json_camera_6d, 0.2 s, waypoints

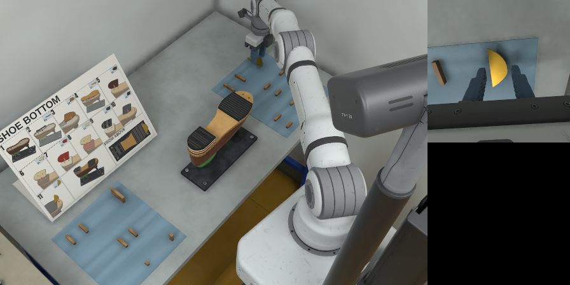R 158 -307 1770, 0 60 80, 65 -61 46, 38. Base. Camera 1272, 1 -59 -80
{"arm": {"position": [0.158, -0.307, 1.770], "rotation": [-0.762, -0.521, 0.384, 0.648, -0.610, 0.457], "gripper": 0.038}, "base": [0.000, 0.000, 0.000]}

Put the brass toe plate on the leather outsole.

{"arm": {"position": [0.158, -0.303, 1.776], "rotation": [-0.762, -0.522, 0.383, 0.648, -0.610, 0.456], "gripper": 0.038}, "base": [0.000, 0.000, 0.000]}
